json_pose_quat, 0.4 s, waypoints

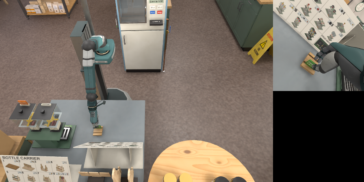R 91 -653 834, 0 0 -100, 3 -100 0, 16, tips 15 31 124, 23 63 125, 6 62 125. Base. Camera 500 -1343 2067, -7 64 -76, 100 6 -5
{"arm": {"position": [0.091, -0.653, 0.834], "rotation": [0.001, -1.000, -0.014, 0.002], "gripper": 0.016, "thumb": [0.015, 0.031, 0.124], "index": [0.023, 0.063, 0.125], "middle": [0.006, 0.062, 0.125]}, "base": [0.000, 0.000, 0.000]}

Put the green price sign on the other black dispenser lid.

{"arm": {"position": [0.089, -0.653, 0.811], "rotation": [0.000, -1.000, -0.015, 0.001], "thumb": [0.015, 0.032, 0.124], "index": [0.023, 0.062, 0.125]}}
